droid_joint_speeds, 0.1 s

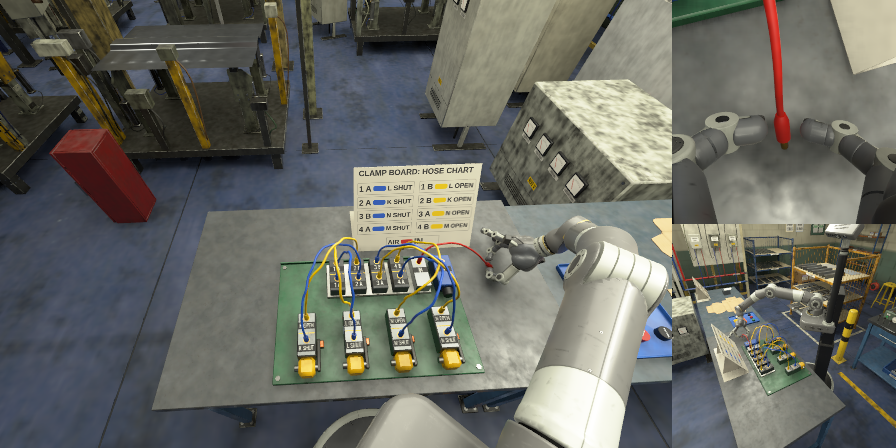R joints -1 76 -3 53 13 79 -65, 726 133 18, -18 48 -86, 92 39 3, 28, tips 0 -27 157, 30 125 157, 0 25 160, -30 124 157. Torso joints 893. Base. Head 39 52. Camera -1 205 896, 48 39 -78, 63 -77 0

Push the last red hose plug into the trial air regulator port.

[0.00, 0.00, 0.00, 0.00, 0.00, 0.00, 0.00, 0.85, 0.000, 0.043, -0.003, 0.000, 0.000, 0.000, 0.000, -0.043, -0.001, 0.000, 0.000, 0.000, 0.000, 0.000, 0.000, 0.00, 0.00, 0.00]
